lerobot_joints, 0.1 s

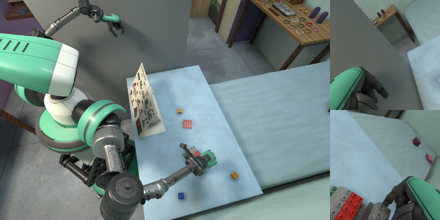R joints 66 133 -100 114 95 -14 5, 224 -620 839, 1 -1 -100, 90 -43 1, 15, tips 16 26 124, 15 67 125, 7 45 63, -10 43 56, -22 42 51. L joints 112 52 -75 100 87 -73 20, 559 146 1151, 11 -4 -99, -86 50 -11, 14, tips 15 -27 124, 15 -67 125, 7 -43 74, -10 -40 66, -21 -39 60. Torso joints 226. Base. Camera -54 -570 1697, 44 29 -85, 52 -85 -3
{"right_j1.pos": 66.3, "right_j2.pos": 133.4, "right_j3.pos": -99.5, "right_j4.pos": 114.1, "right_j5.pos": 94.6, "right_j6.pos": -13.5, "right_j7.pos": 4.6, "right_grip.pos": 15, "right_thumb_x.pos": 15.9, "right_thumb_y.pos": 26.0, "right_thumb_z.pos": 124.0, "right_index_x.pos": 15.3, "right_index_y.pos": 66.5, "right_index_z.pos": 125.2, "right_middle_x.pos": 6.7, "right_middle_y.pos": 45.0, "right_middle_z.pos": 62.5, "right_ring_x.pos": -9.9, "right_ring_y.pos": 42.6, "right_ring_z.pos": 55.8, "right_little_x.pos": -21.7, "right_little_y.pos": 41.8, "right_little_z.pos": 51.1, "left_j1.pos": 111.5, "left_j2.pos": 52.0, "left_j3.pos": -74.9, "left_j4.pos": 99.5, "left_j5.pos": 87.0, "left_j6.pos": -72.8, "left_j7.pos": 20.2, "left_grip.pos": 14, "left_thumb_x.pos": 15.0, "left_thumb_y.pos": -26.6, "left_thumb_z.pos": 124.3, "left_index_x.pos": 15.1, "left_index_y.pos": -67.1, "left_index_z.pos": 125.1, "left_middle_x.pos": 6.5, "left_middle_y.pos": -43.5, "left_middle_z.pos": 73.7, "left_ring_x.pos": -9.7, "left_ring_y.pos": -40.3, "left_ring_z.pos": 66.1, "left_little_x.pos": -21.0, "left_little_y.pos": -38.9, "left_little_z.pos": 59.6, "t1.pos": 226.2, "forward.pos": 0.0, "left.pos": 0.0, "turn_left.pos": 0.0}

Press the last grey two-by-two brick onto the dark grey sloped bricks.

{"right_j1.pos": 68.1, "right_j2.pos": 132.6, "right_j3.pos": -101.3, "right_j4.pos": 113.2, "right_j5.pos": 96.6, "right_j6.pos": -13.7, "right_j7.pos": -0.3, "right_grip.pos": 0, "right_thumb_x.pos": 18.2, "right_thumb_y.pos": 48.1, "right_thumb_z.pos": 117.0, "right_index_x.pos": 18.8, "right_index_y.pos": 43.7, "right_index_z.pos": 117.4, "right_middle_x.pos": 6.8, "right_middle_y.pos": 45.0, "right_middle_z.pos": 62.4, "right_ring_x.pos": -10.0, "right_ring_y.pos": 42.8, "right_ring_z.pos": 55.5, "right_little_x.pos": -21.1, "right_little_y.pos": 41.0, "right_little_z.pos": 51.8, "left_j1.pos": 111.5, "left_j2.pos": 52.0, "left_j3.pos": -74.9, "left_j4.pos": 99.5, "left_j5.pos": 87.1, "left_j6.pos": -72.8, "left_j7.pos": 20.1, "left_grip.pos": 14, "left_thumb_x.pos": 15.1, "left_thumb_y.pos": -26.5, "left_thumb_z.pos": 124.3, "left_index_x.pos": 15.0, "left_index_y.pos": -67.3, "left_index_z.pos": 125.1, "left_middle_x.pos": 6.5, "left_middle_y.pos": -43.6, "left_middle_z.pos": 73.9, "left_ring_x.pos": -9.8, "left_ring_y.pos": -40.6, "left_ring_z.pos": 65.4, "left_little_x.pos": -21.2, "left_little_y.pos": -39.3, "left_little_z.pos": 59.2, "t1.pos": 226.2, "forward.pos": 0.0, "left.pos": 0.0, "turn_left.pos": 0.0}
